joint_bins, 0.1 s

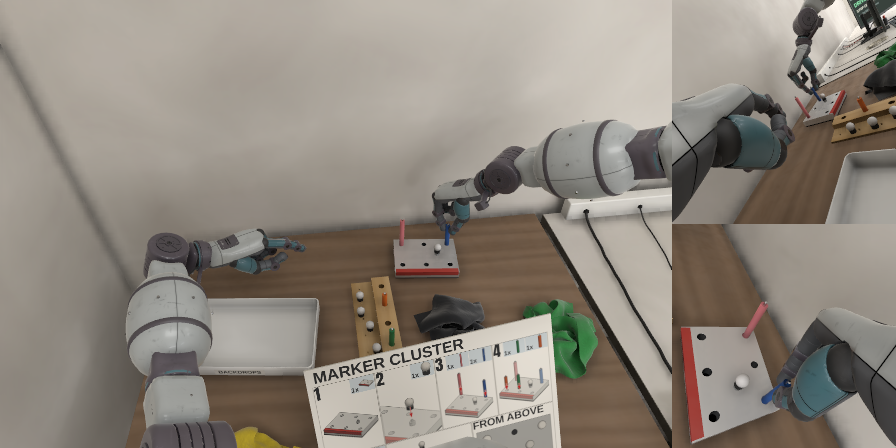R joints 98 36 -116 69 94 -22 2, 864 -208 84, 1 1 -100, 85 53 1, 0, tips 21 46 152, 24 71 155, 9 56 78. L joints 55 26 -16 54 96 -77 -83, 822 250 121, 16 -47 -87, -27 83 -49, 0, tips 44 -96 117, 40 -136 150, 8 -50 80. Torso joints 531. Base. Camera 28 240 931, 73 -14 -66, -24 -97 -6

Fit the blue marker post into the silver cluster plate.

127 128 129 127 129 128 127 1 128 128 128 128 128 128 128 128 128 128 128 128 128 128 128 128 0 128 128 128 128 128 128 128 128 128 128 128 128 128
